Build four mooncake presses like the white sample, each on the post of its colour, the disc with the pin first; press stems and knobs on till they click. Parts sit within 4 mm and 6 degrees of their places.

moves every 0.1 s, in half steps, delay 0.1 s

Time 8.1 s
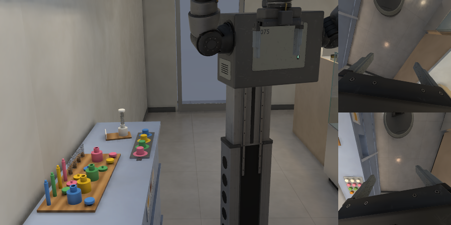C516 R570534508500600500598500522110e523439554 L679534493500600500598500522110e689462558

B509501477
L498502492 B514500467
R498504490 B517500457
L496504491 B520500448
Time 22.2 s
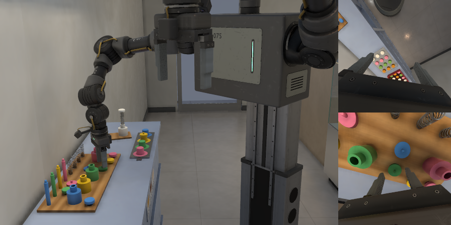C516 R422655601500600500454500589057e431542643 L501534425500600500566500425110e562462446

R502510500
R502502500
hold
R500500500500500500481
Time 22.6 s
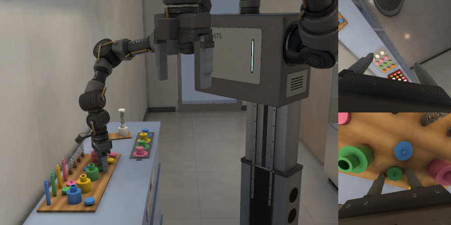C516 R422659601500600500454500589057e431544642 L501534425500600500566500425110e562462446

hold
hold
hold
hold
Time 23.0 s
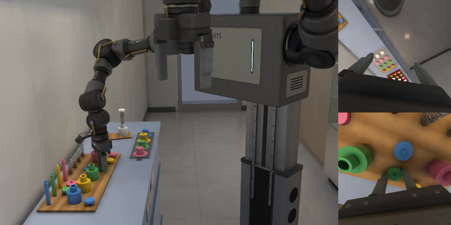C516 R422659601500600500454500589040e431544642 L501534425500600500566500425110e562462446

hold
R500480500500500500494
R503462505
R518458533500500500494
R538466563
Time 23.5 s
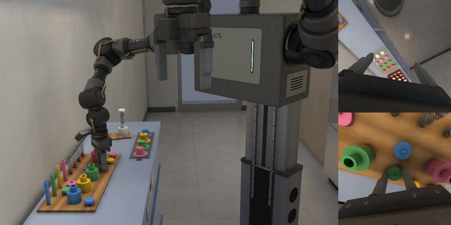C516 R422655601500600500454500589040e431542644 L501534425500600500566500425110e562462446

R551478584
R555490594
R556496596
R555496594
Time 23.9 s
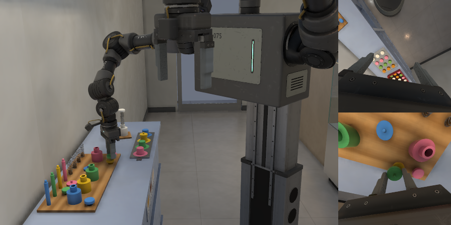C516 R432650617500600500454500589040e440537659 L501534425500600500566500425110e562462446

R557496593
R558496595
R555496594
R555498594
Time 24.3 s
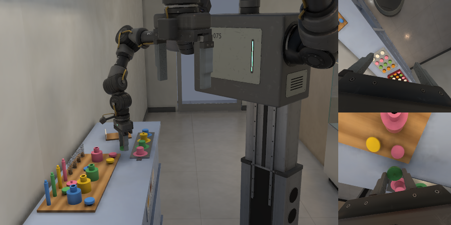C516 R443650636500600500454500589040e453531674 L501534425500600500566500425110e562462446

R555498594e563468547
R555498594e558468537
R548498579e539466524
R537498561e519472510
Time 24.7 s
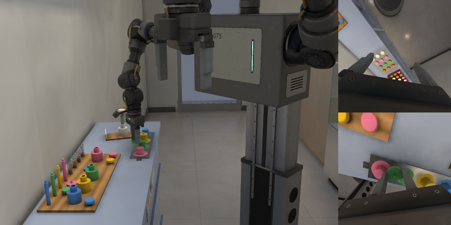C516 R455649656500600500454500589040e465524683 L501534425500600500566500425110e562462446

R520500532
R507500511
hold
hold
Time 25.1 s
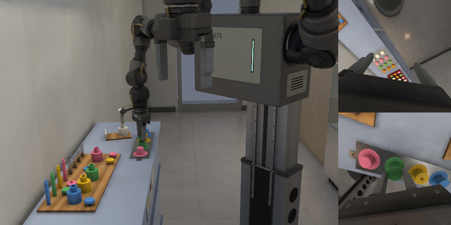C516 R460649664500600500454500589040e468520684 L501534425500600500566500425110e562462446

R500500500
R500504500
R500510500
R500512498e481508488
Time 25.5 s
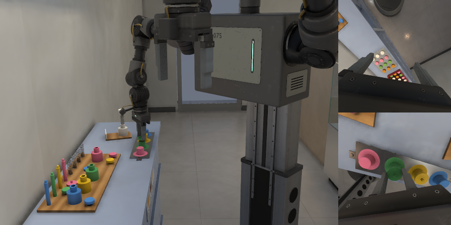C516 R460650664500600500454500589040e468520684 L501534425500600500566500425110e562462446

R500514498e478508487
R500512500e481506488
R500508500e486504491
R502504500
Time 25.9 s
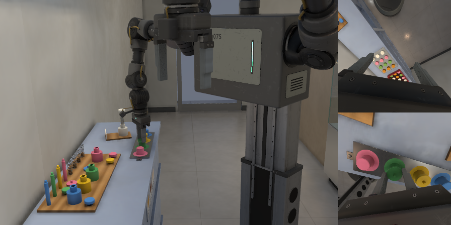C516 R459652664500600500454500589040e464522682 L501534425500600500566500425110e562462446

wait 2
R500500500
hold
R500500500500500500517
hold
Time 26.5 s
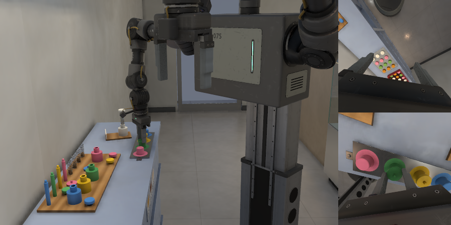C516 R460653664500600500454500589040e463522681 L501534425500600500566500425110e562462446

hold
hold
hold
hold
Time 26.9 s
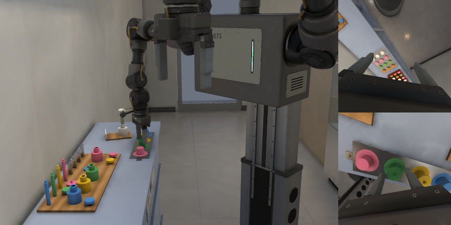C516 R460653664500600500454500589057e463522681 L501534425500600500566500425110e562462446

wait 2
R500482500
R497466495
R477462475
R456468447
R439478426
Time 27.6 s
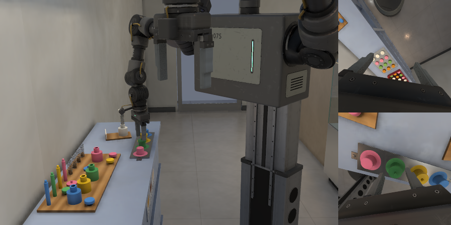C516 R458647662500600500454500589057e466519683 L501534425500600500566500425110e562462446

R433488419
R429494418
R431494420
R434492421
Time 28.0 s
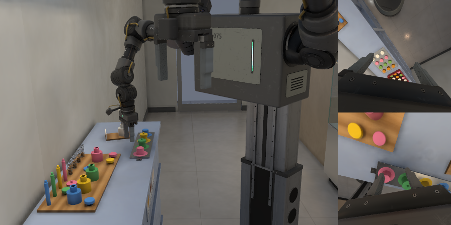C516 R444644646500600500454500589057e459523679 L501534425500600500566500425110e562462446

R434492421
R433492419
R431494418
R431496418
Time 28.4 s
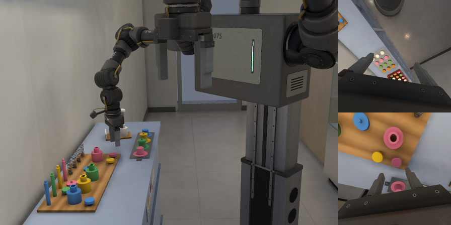C516 R431642630500600500454500589057e450531671 L501534425500600500566500425110e562462446

R433498419
R433498419e449524432
R434498423
R441498432
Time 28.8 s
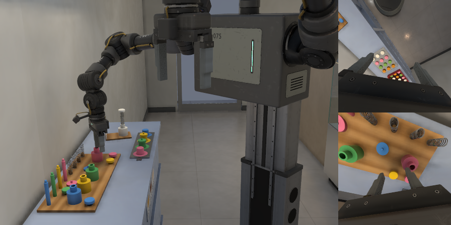C516 R417642613501600500454500589057e439538658 L501534425500600500566500425110e562462446

R459500448
R477500471
hold
hold
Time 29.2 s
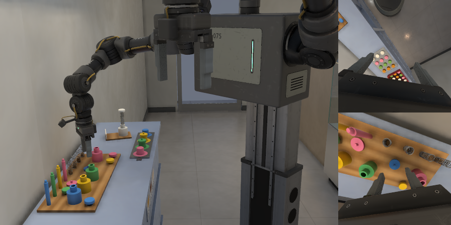C516 R407642602501600500454500589057e433541647 L501534425500600500566500425110e562462446

hold
hold
R500530500
R500558502
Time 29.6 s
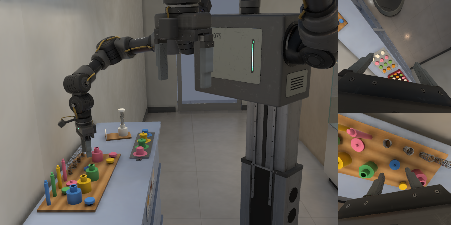C516 R407642602500600500454500589057e433541647 L501534425500600500566500425110e562462446

R502574501
R500568502
R500552500
R500528500
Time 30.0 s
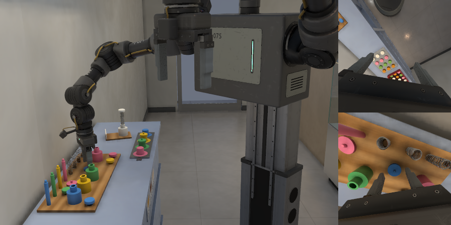C516 R407655602501600500454500589057e432548643 L501534425500600500566500425110e562462446

R502510500
hold
R500500500
R500500500500500500481
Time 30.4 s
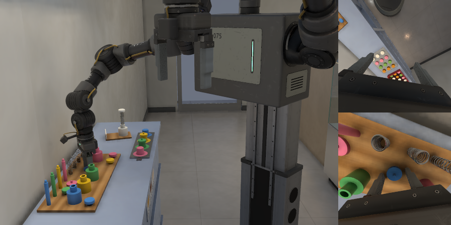C516 R407659602500600500454500589057e432550642 L501534425500600500566500425110e562462446

hold
hold
hold
hold
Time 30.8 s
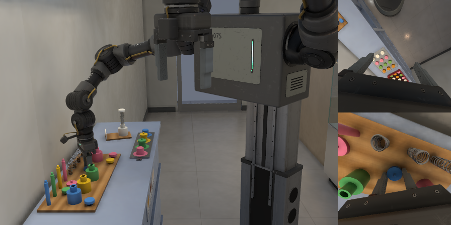C516 R407659602500600500454500589040e432550642 L501534425500600500566500425110e562462446

hold
R500480500498500500494
R501458504498502500500
R515432527500512500500
R532418558502522500500
R548432589500528500500
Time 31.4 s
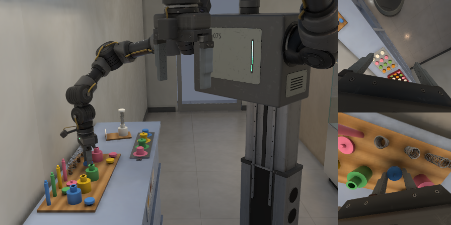C516 R408651604500600500457500590040e433545647 L501534425500600500566500425110e562462446

R557460610500530500500
R561486619500530498500
R564500622500532498500
R565508624500532500500
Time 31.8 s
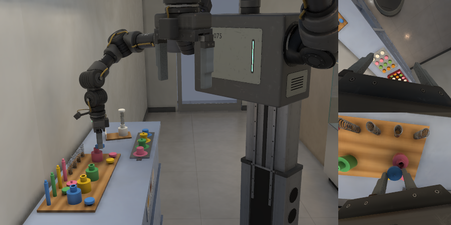C516 R419641625500600500476500597040e445534665 L501534425500600500566500425110e562462446

R565508624500532500500
R566508622500530500500e562456551
R567508626500530500500
R564508622500530500500
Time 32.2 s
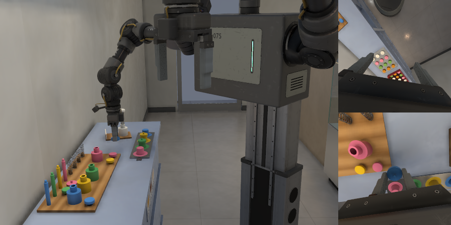C516 R432643651500600500499500600040e458524678 L501534425500600500566500425110e562462446

R565510624500530500500
R563510625500532500500e540474521
R564508622500532500500e538484520
R564508622500532500500e533492517
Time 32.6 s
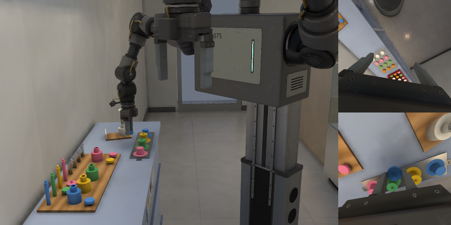C516 R446645677500600500521500598040e467517683 L501534425500600500566500425110e562462446

R564508620500530500500e526502514
R553508602500524500500
R542506582502520500500
R523504544
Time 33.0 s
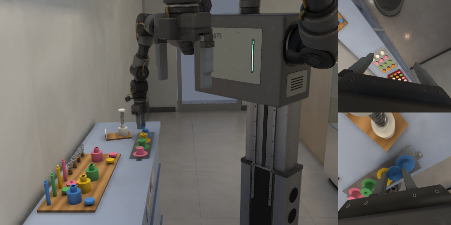C516 R458647701500600499541501591040e473517686 L501534425500600500566500425110e562462446

R508500517
R500498500500500500500
hold
hold
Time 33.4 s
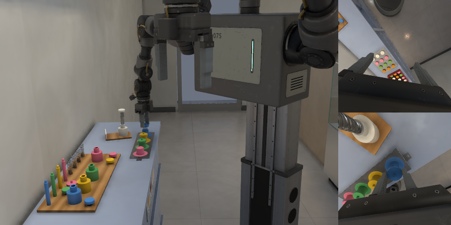C516 R461648707500600500546500589040e474518687 L501534425500600500566500425110e562462446

R497504503502500501500e462502480
R498514500e430518463
R501524496500500500500e426532458
R503526495e447538467
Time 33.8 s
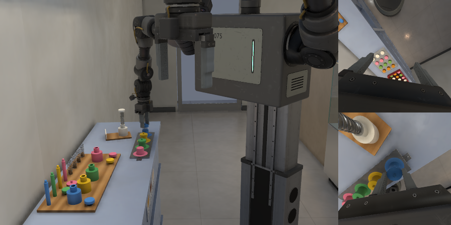C516 R461649707500600501546499589040e467520683 L501534425500600500566500425110e562462446

R503520497
R502510501
hold
hold
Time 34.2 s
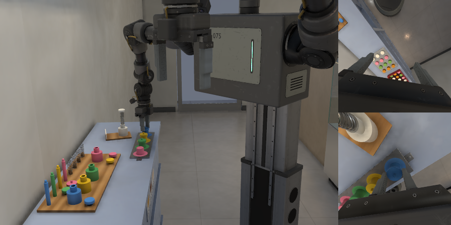C516 R461652706500600501546500589040e460525679 L501534425500600500566500425110e562462446

R500502498
hold
hold
R500500500500500500517
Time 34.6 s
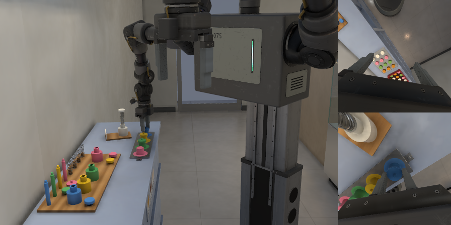C516 R461653706500600500546500589040e460526679 L501534425500600500566500425110e562462446

hold
hold
hold
hold
